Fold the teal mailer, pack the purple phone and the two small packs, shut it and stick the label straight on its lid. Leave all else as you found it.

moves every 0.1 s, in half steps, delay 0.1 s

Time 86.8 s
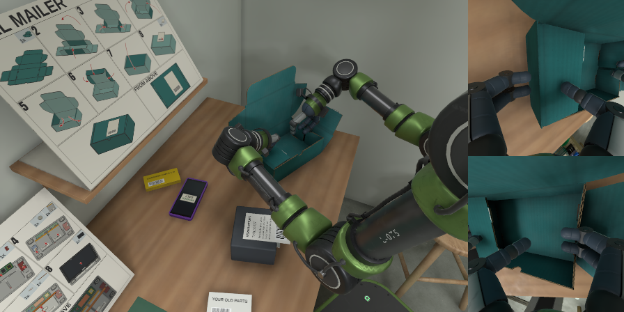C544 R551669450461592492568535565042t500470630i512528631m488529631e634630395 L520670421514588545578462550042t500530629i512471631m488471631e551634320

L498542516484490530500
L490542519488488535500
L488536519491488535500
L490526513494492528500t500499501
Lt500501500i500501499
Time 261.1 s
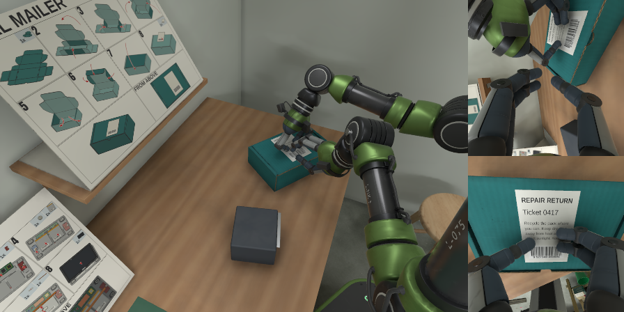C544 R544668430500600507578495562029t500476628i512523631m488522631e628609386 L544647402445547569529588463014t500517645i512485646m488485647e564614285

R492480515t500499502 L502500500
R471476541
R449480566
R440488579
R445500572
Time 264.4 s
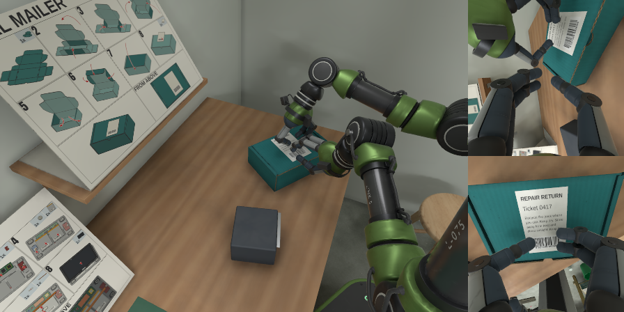C544 R546662428501600507585495553029t500476629i512523631m488522631e631610383 L544647402445547569529588463014t500517645i512485646m488485647e564614285

R513526479
R508526487
R505524493
R502518496
R500508498
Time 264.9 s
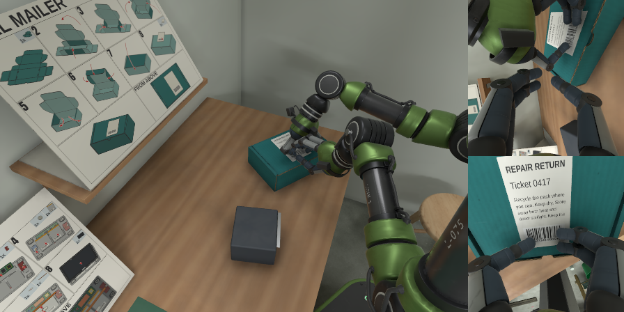C544 R549668423502600507585495552029t500476629i512523631m488522631e635612379 L544647403445548569529588463014t500517645i512485646m488485647e564614285

R502494498t500499501
R499482504t500498502
R484474530
R464474558
R451484581
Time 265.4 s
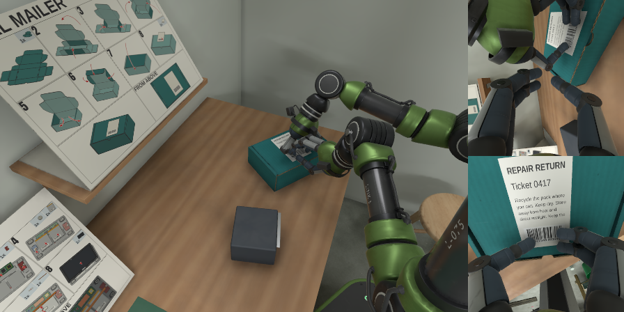C544 R549666424502600507585495552029t500476630i512523631m488522631e634612380 L544647403445548569529588463014t500517645i512485646m488485647e564614285

R449494584
R461506566
R477514539
R492520517
R498522504
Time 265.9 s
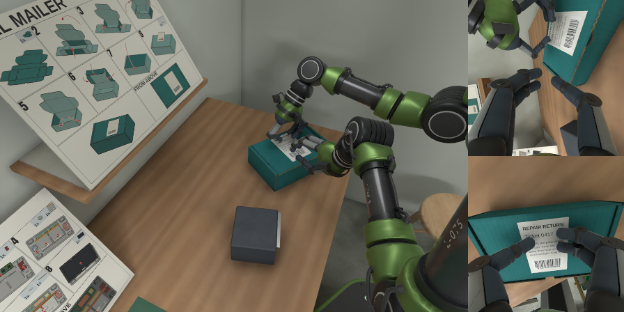C544 R540666439502600507585495552030t500476630i512523631m488522631e622606391 L544647403445548569530588463014t500517645i512485646m488485647e564614285

R502516500
R502510500
R504498501
R504480501
R504450497
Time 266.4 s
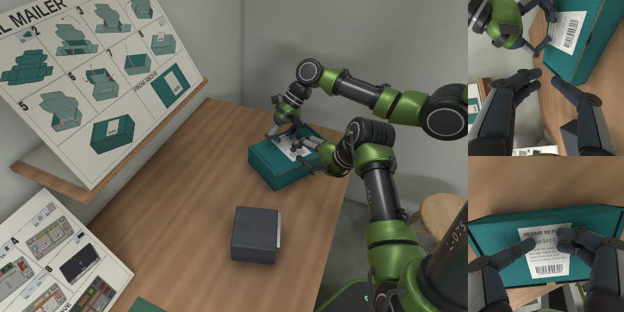C544 R539667439501600507585495552028t500477628i512523631m488522631e621605392 L544647402445547569529588463014t500517645i512485646m488485647e564614285

R505424495
R505432493
hold
R502486496
hold
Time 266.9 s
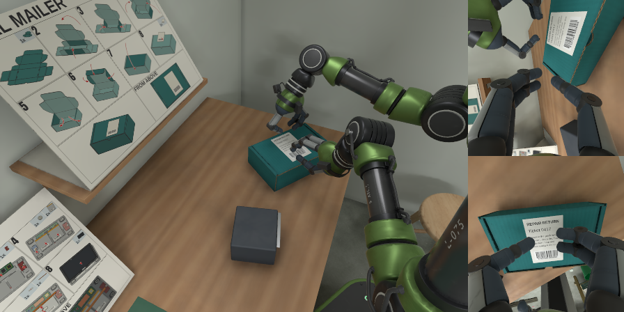C544 R540657439501600507585495552030t500475630i512523631m488522631e622606391 L544647402445547569529588463014t500517645i512485646m488485647e564614285

hold
hold
R537484509499498510500t500492500i500509500m500509500 L465482488t500508500i500491500m500492500
R574470520497498520500t500484510i500517510m500517510 L430466477t500516500i500483500m500483500
R605460529495498526500t500479515i500523516m500523516 L405454470t500524500i500477500m500478500
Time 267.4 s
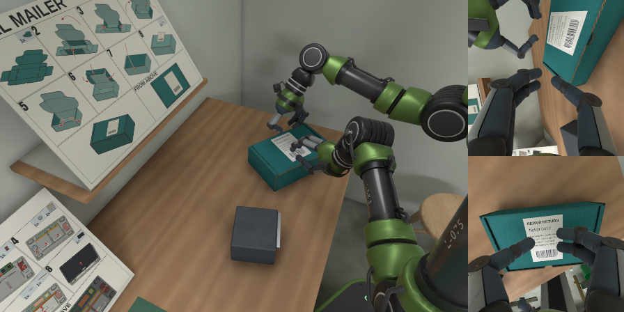C544 R540656439501600507585496553032t500474630i512524631m488524631e623606391 L543647402445548569529588463016t500518646i512484646m488484647e565614285

R613456531494496528500t500483513i500518513m500518513 L407454470t500527500i500473500m500474500
R613454532494496528500i500509506 L430464477t500521500i500478500m500478500
R613456532494496528500t500493503i500505502m500506502 L457478487
R613456532494496528500t500496501 L481490494m500493499
R611456530494496528500
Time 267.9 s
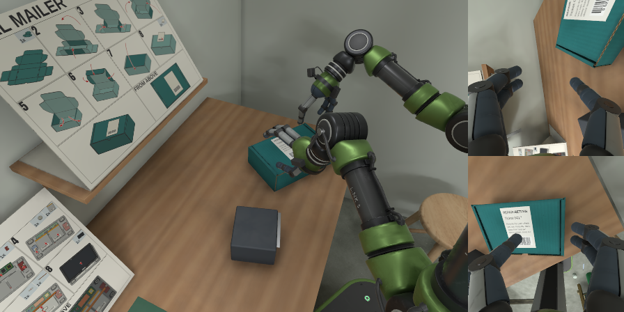C544 R562647446481598503583514554079t500452645i512547646m488548646e639611386 L526639397445548569530588463080t500549646i512453647m488453647e569613282

R609458530496496528500
R599460527497498526500
R574472520498498518500
R543482512
R518492504
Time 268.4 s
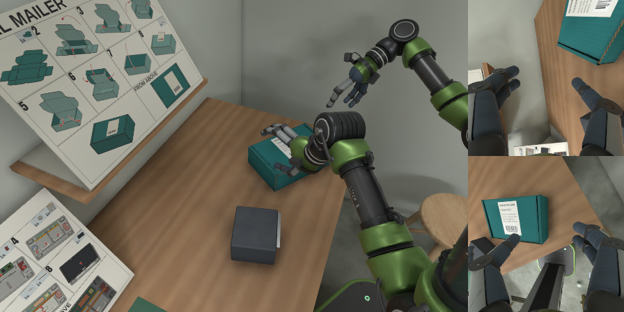C544 R583639452462593500577532555084t500449645i512550646m488550646e648613383 L525638397445548569529588463083t500551646i512450647m488451647e569613283

hold
R500498498500500500500
hold
hold
hold
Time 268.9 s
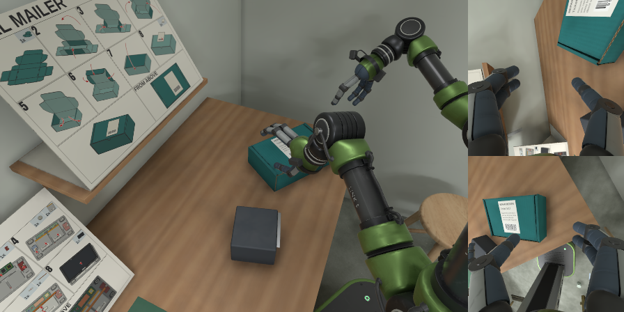C544 R585638453461592499576533556084t500449645i512550646m488550646e648613384 L525638397445548569529588463083t500551646i512450647m488450647e569613283

hold
hold
hold
hold
hold
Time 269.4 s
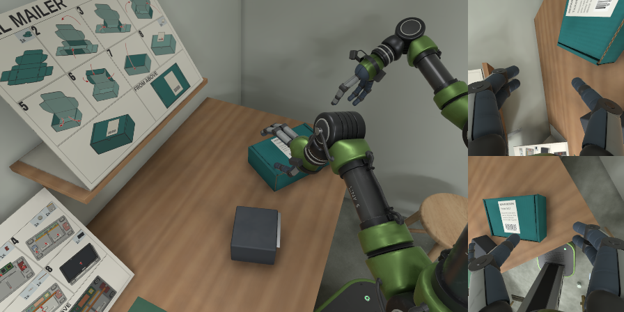C544 R585638453461592499576533556084t500449645i512550646m488550646e648613384 L525638397445548569529588463083t500551646i512450647m488450647e569613283

done
